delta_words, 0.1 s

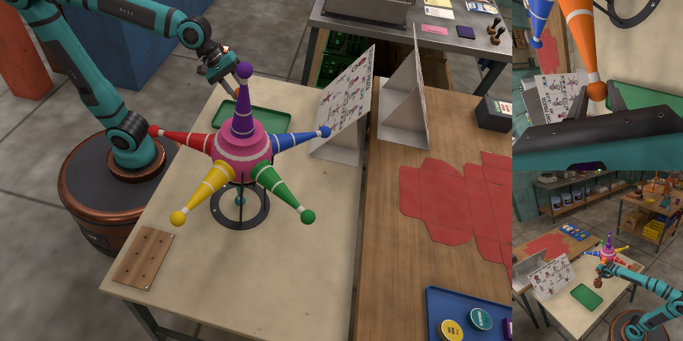R -15 673 879, 62 73 -30, -76 64 -2, 34. Base. Camera 928, 4 77 64, 100 -6 0

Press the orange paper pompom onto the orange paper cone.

R right 0 tipaway 0 close 10
